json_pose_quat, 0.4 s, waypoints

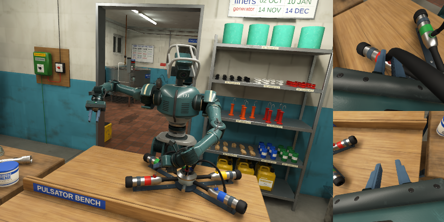R 404 -428 260, 67 23 -71, 33 -94 0, 32. L 551 12 126, -36 -75 -56, -73 60 -34, 14. Base. Camera 1449 230 633, -95 -21 -24, -23 97 8
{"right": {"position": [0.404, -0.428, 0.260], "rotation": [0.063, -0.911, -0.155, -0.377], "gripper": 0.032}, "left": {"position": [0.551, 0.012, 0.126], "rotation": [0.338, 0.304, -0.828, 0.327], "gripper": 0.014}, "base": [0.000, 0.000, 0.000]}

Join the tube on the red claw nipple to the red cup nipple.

{"right": {"position": [0.404, -0.427, 0.260]}, "left": {"position": [0.546, 0.005, 0.117], "rotation": [0.342, 0.294, -0.830, 0.329], "gripper": 0.000}}
